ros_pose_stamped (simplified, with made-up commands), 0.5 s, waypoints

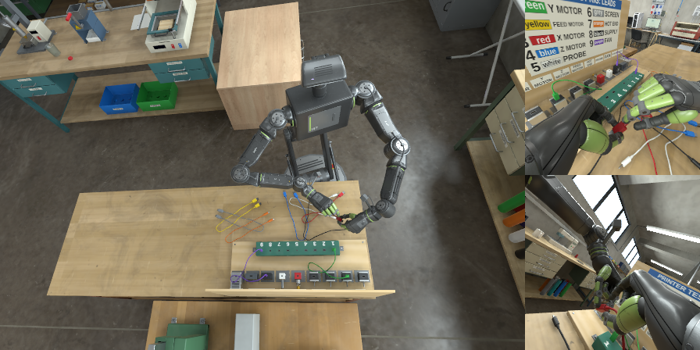R 516 -90 161, 64 36 -68, 60 32 73, 13, tips 15 27 124, 16 67 126, 6 43 74, -10 40 66, -22 39 59. L 549 -69 138, -52 -38 -77, -62 78 4, 2, tips 20 -35 125, 19 -59 126, 7 -45 63, -10 -43 56, -22 -42 51. Base. Camera 886 -349 1492, -46 -1 -89, 26 96 -15
right_pose: {position: {x: 0.5162, y: -0.0904, z: 0.1605}, orientation: {x: 0.466, y: 0.789, z: 0.348, w: 0.199}}
right_gripper: {position: 0.0129}
right_thumb: {thumb_x: 0.0154, thumb_y: 0.0273, thumb_z: 0.1242}
right_index: {index_x: 0.0155, index_y: 0.0669, index_z: 0.1256}
right_middle: {middle_x: 0.0062, middle_y: 0.0433, middle_z: 0.0737}
right_ring: {ring_x: -0.0099, ring_y: 0.0403, ring_z: 0.0660}
right_little: {little_x: -0.0215, little_y: 0.0391, little_z: 0.0591}
left_pose: {position: {x: 0.5489, y: -0.0694, z: 0.1384}, orientation: {x: 0.317, y: -0.885, z: 0.096, w: 0.326}}
left_gripper: {position: 0.0024}
left_thumb: {thumb_x: 0.0196, thumb_y: -0.0346, thumb_z: 0.1245}
left_index: {index_x: 0.0188, index_y: -0.0594, index_z: 0.1258}
left_middle: {middle_x: 0.0066, middle_y: -0.0447, middle_z: 0.0627}
left_ring: {ring_x: -0.0103, ring_y: -0.0432, ring_z: 0.0559}
left_little: {little_x: -0.0221, little_y: -0.0419, little_z: 0.0510}
base: {forward: 0.0000, left: 0.0000, turn_left: 0.000}

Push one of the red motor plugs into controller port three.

right_pose: {position: {x: 0.5167, y: -0.0885, z: 0.1605}, orientation: {x: 0.467, y: 0.788, z: 0.348, w: 0.199}}
right_gripper: {position: 0.0124}
right_index: {index_x: 0.0154, index_y: 0.0666, index_z: 0.1256}
right_middle: {middle_x: 0.0058, middle_y: 0.0437, middle_z: 0.0721}
right_ring: {ring_x: -0.0100, ring_y: 0.0407, ring_z: 0.0650}
right_little: {little_x: -0.0211, little_y: 0.0389, little_z: 0.0586}
left_pose: {position: {x: 0.5485, y: -0.0691, z: 0.1390}, orientation: {x: 0.318, y: -0.885, z: 0.097, w: 0.325}}
left_gripper: {position: 0.0000}
left_thumb: {thumb_x: 0.0213, thumb_y: -0.0584, thumb_z: 0.1149}
left_index: {index_x: 0.0197, index_y: -0.0368, index_z: 0.1157}
left_middle: {middle_x: 0.0065, middle_y: -0.0445, middle_z: 0.0625}
left_ring: {ring_x: -0.0104, ring_y: -0.0435, ring_z: 0.0558}
left_little: {little_x: -0.0217, little_y: -0.0419, little_z: 0.0509}
base: {forward: 0.0000, left: 0.0001, turn_left: 0.001}
